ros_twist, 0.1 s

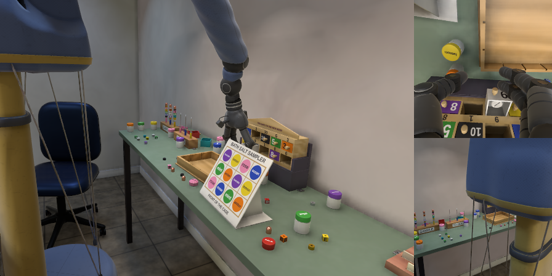R 509 -682 111, 25 -6 -97, 25 97 1, 59, tips 0 -41 177, 15 40 178, -15 41 179. Base. Camera -339 -1343 442, 68 68 -26, 72 -70 4

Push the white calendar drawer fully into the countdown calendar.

twist: {linear: {x: 0.060, y: -0.022, z: 0.000}, angular: {x: 0.00, y: 0.00, z: 0.00}}
gripper: {position: 0.060}
thumb: {thumb_x: 0.000, thumb_y: 0.000, thumb_z: 0.000}
index: {index_x: 0.000, index_y: 0.000, index_z: 0.000}
middle: {middle_x: 0.000, middle_y: 0.000, middle_z: 0.000}
cmd_vel: {linear: {x: 0.000, y: 0.000}, angular: {z: 0.00}}
